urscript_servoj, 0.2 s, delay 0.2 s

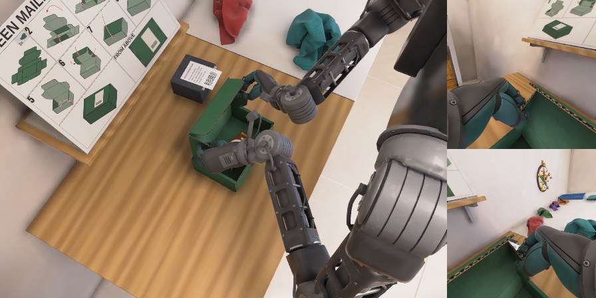R joints 24 27 -79 107 -27 -95 154, 447 -72 175, 64 27 -72, 43 -90 5, 1, tips 19 40 123, 24 60 127, 6 53 125, -11 43 55. L joints -4 24 -45 112 -40 -74 133, 453 125 171, 61 -30 -73, -47 -88 -3, 1, tips 20 -40 124, 25 -60 127, 6 -52 126, -10 -43 55. Torso joints 554. Base. Camera 161 483 1138, 23 -36 -91, -88 -47 -4
servoj([0.4218, 0.4709, -1.3707, 1.8650, -0.4703, -1.6635, 2.6942]) # right
rq_move(252) # right
set_thumb([0.019, 0.040, 0.123]) # right
set_index([0.024, 0.060, 0.127]) # right
set_middle([0.006, 0.053, 0.125]) # right
set_ring([-0.011, 0.043, 0.055]) # right
servoj([-0.0744, 0.4176, -0.7941, 1.9559, -0.7018, -1.2938, 2.3129]) # left
rq_move(252) # left
set_thumb([0.020, -0.040, 0.124]) # left
set_index([0.025, -0.060, 0.127]) # left
set_middle([0.006, -0.052, 0.126]) # left
set_ring([-0.010, -0.043, 0.055]) # left
set_torso([0.554])
set_base([0.000, 0.000, 0.0000])

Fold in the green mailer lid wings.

servoj([0.3386, 0.4587, -1.4096, 1.8175, -0.6939, -1.5957, 2.7807]) # right
rq_move(255) # right
set_thumb([0.017, 0.054, 0.119]) # right
set_index([0.022, 0.047, 0.122]) # right
set_middle([0.005, 0.044, 0.121]) # right
servoj([-0.1338, 0.4412, -0.8558, 1.9029, -0.9255, -1.1733, 2.5205]) # left
rq_move(255) # left
set_thumb([0.017, -0.054, 0.118]) # left
set_index([0.022, -0.044, 0.121]) # left
set_middle([0.005, -0.042, 0.121]) # left
